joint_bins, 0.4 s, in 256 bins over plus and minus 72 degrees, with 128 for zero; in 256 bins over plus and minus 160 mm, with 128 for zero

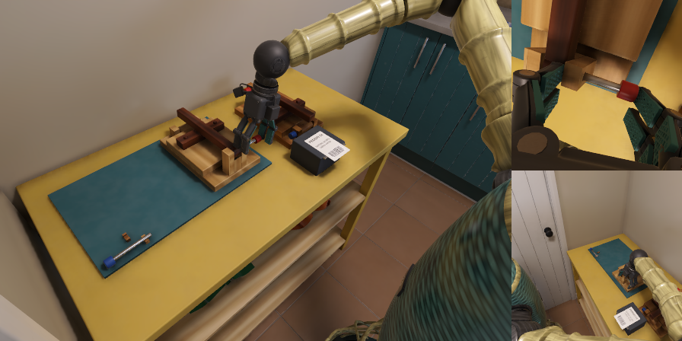R joints 124 49 53 116 112 62 63, 667 -178 107, 3 20 -98, -14 -97 -20, 86. Torso joints 532. Base. Camera 278 366 670, 40 -58 -71, -80 -60 4

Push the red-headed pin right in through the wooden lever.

128 127 129 127 130 127 128 144 128 128 128 128
